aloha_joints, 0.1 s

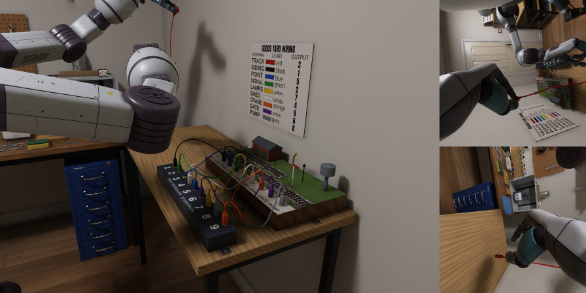R joints 103 6 -73 92 70 -53 -51, 694 354 224, 58 31 -75, -48 88 -1, 17, tips 22 32 153, 23 85 155, 9 54 93. L joints 119 51 -44 64 128 -100 -114, 789 379 577, 62 -52 -59, 64 77 -1, 0, tips 22 -46 153, 24 -73 155, 9 -56 79. Torso joints 430. Base. Camera 417 -832 445, 41 85 -33, 90 -43 1
[2.075, 0.894, -0.771, 1.125, 2.232, -1.742, -1.997, 0.00, 0.022, -0.046, 0.153, 0.024, -0.073, 0.155, 0.009, -0.056, 0.079, 1.791, 0.105, -1.270, 1.610, 1.225, -0.921, -0.882, 0.14, 0.022, 0.032, 0.153, 0.023, 0.085, 0.155, 0.009, 0.054, 0.093, 0.430, 0.000, 0.000, 0.000]

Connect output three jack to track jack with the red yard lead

[2.076, 0.893, -0.771, 1.121, 2.231, -1.743, -1.999, 0.00, 0.024, -0.060, 0.148, 0.027, -0.058, 0.150, 0.009, -0.056, 0.079, 1.759, 0.096, -1.261, 1.524, 1.365, -0.889, -1.134, 0.14, 0.022, 0.032, 0.153, 0.023, 0.085, 0.155, 0.009, 0.053, 0.092, 0.430, 0.000, 0.000, 0.000]
